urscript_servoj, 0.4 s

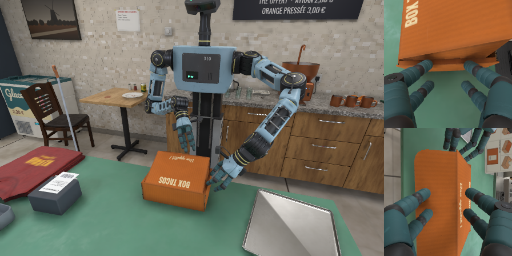R joints 3 15 -48 124 -3 -69 42, 412 33 938, 62 41 -68, 73 4 68, 50, tips 18 -33 131, 19 33 131, -19 33 131, -19 -33 131. L joints 75 46 -107 76 128 -46 6, 511 171 867, 3 -59 -81, -100 -1 -2, 44, tips 18 30 131, 19 -30 131, -19 -30 131, -19 30 131. Torso joints 772. Base. Camera 1120 253 1364, -88 -25 -41, -29 96 2
servoj([0.0436, 0.2625, -0.8348, 2.1582, -0.0512, -1.1991, 0.7285]) # right
rq_move(141) # right
set_thumb([0.018, -0.033, 0.131]) # right
set_index([0.019, 0.033, 0.131]) # right
set_middle([-0.019, 0.033, 0.131]) # right
set_ring([-0.019, -0.033, 0.131]) # right
servoj([1.3077, 0.8112, -1.8745, 1.3262, 2.2372, -0.8064, 0.1068]) # left
rq_move(154) # left
set_thumb([0.018, 0.030, 0.131]) # left
set_index([0.019, -0.030, 0.131]) # left
set_middle([-0.019, -0.030, 0.131]) # left
set_ring([-0.019, 0.030, 0.131]) # left
set_torso([0.772])
set_base([0.000, 0.000, 0.0000])

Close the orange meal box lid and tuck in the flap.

servoj([-0.1265, 0.3142, -0.8695, 2.0520, -0.5184, -0.7377, 0.8754]) # right
set_index([0.019, 0.034, 0.131]) # right
servoj([1.3016, 0.7853, -1.8835, 1.2953, 2.2361, -0.8219, 0.1147]) # left
rq_move(146) # left
set_index([0.019, -0.034, 0.133]) # left
set_base([0.000, 0.000, 0.0001])
